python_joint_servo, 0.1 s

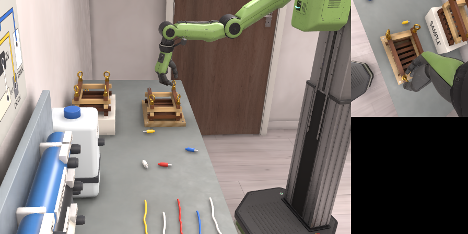R joints 52 0 42 -92 -25, 610 -167 136, -52 -26 -82, 74 35 -58, 25, tips 15 27 125, 24 67 126, 7 67 126, -10 40 66. Torso joints 871. Base. Camera 1124 1484 784, -28 -86 -43, -96 29 5
arm.servo_j([0.903, -0.005, 0.735, -1.607, -0.441])
arm.gripper.move(0.025)
arm.move_thumb(0.015, 0.027, 0.125)
arm.move_index(0.024, 0.067, 0.126)
arm.move_middle(0.007, 0.067, 0.126)
arm.move_ring(-0.010, 0.040, 0.066)
torso.move(0.871)
base.move(0.000, 0.000, 0.000)

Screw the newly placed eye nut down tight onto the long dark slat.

arm.servo_j([0.882, -0.036, 0.775, -1.649, -0.919])
